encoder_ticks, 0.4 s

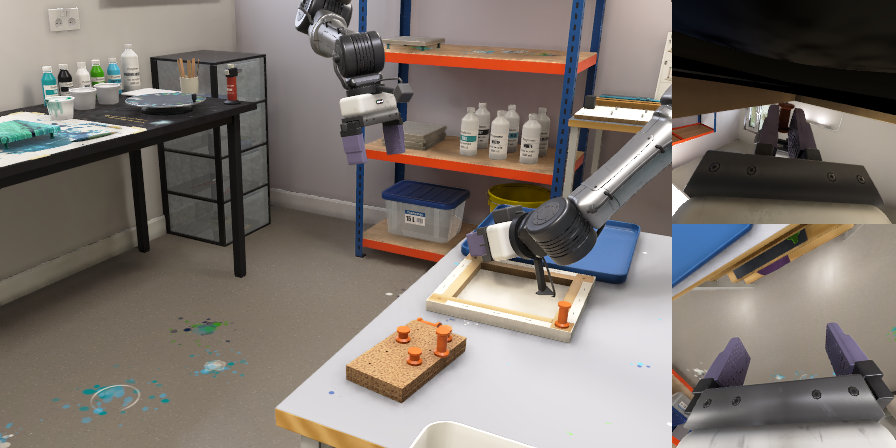R joints 19 33 -81 117 32 -74 -33, 201 -56 159, -10 24 -97, 92 38 0, 94. L joints -32 20 -13 82 97 -59 53, 114 155 48, 12 -90 -41, 99 13 0, 15. Torso joints 623. Base. Camera 757 1032 462, -38 -86 -34, -92 40 0
2269,2428,1122,3382,2412,1202,1673,94,1689,2274,1895,2981,3157,1378,2652,15,623,0,0,2048

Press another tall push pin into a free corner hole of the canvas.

2269,2431,1122,3385,2413,1201,1673,94,1703,2264,1888,2954,3141,1392,2647,0,622,0,0,2048
